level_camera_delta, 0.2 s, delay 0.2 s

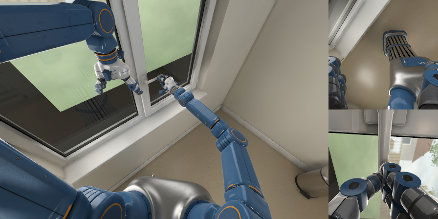R -16 535 670, -62 0 78, 0 -100 0, 0, tips 0 -8 115, 17 5 118, -17 6 119. L -165 328 359, 0 100 0, 99 0 -12, 115, tips 0 72 116, 15 -71 117, -15 -71 117. Camera 1805, 0 78 62, 100 0 0

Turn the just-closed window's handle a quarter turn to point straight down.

R495500507t500516488i498486490m501485490
